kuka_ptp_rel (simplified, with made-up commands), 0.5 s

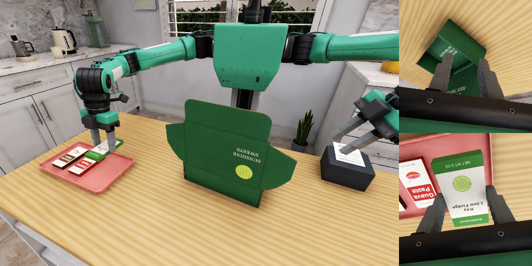R joints 79 41 -74 72 75 -88 32, 748 -342 107, 14 0 -99, 6 100 0, 55. L joints 107 55 -107 83 128 -79 -44, 639 318 209, -6 -49 -87, 91 32 -25, 35. Torso joints 556. Base. Camera 1108 124 471, -79 -29 -53, -35 94 0

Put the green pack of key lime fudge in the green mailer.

R: PTP_REL {A1 1.12, A2 2.89, A3 0.18, A4 22.68, A5 2.10, A6 -6.25, A7 21.76}
R: GRIP(52.6)
L: PTP_REL {A1 0.05, A2 -0.19, A3 0.05, A4 -0.32, A5 0.10, A6 -0.22, A7 -0.03}
SET_torso({t1 -2.0})
